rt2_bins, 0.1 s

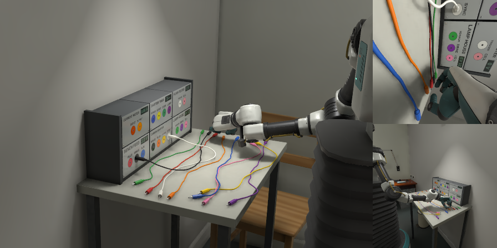R 435 -626 26, 0 -80 -60, 100 -3 3, 8, tips 18 31 106, 18 64 107, 6 43 74, -10 40 66, -22 39 59. Base. Camera 296 1158 621, 15 -94 -30, -99 -17 2

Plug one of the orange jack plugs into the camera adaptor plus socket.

0 128 128 124 128 128 128 236 128 128 128 128 128 128 128 128 128 128 128 128 128 128 128 128 128 128
